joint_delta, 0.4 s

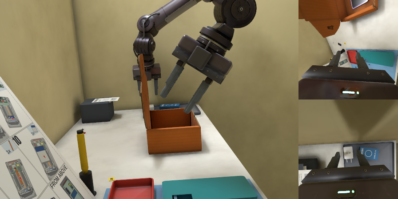R joints 27 53 -43 54 -53 -39 155, 441 -565 78, 1 -34 -94, -100 -2 0, 54. L joints 70 18 -123 110 -54 -67 65, 371 48 160, 59 -1 -81, -76 35 -55, 48. Torso joints 943. Base. Camera 417 639 278, 2 -98 -19, -100 0 -8

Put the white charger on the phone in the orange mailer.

R530436445378580542434500 L500500501501498499501500 B500500500
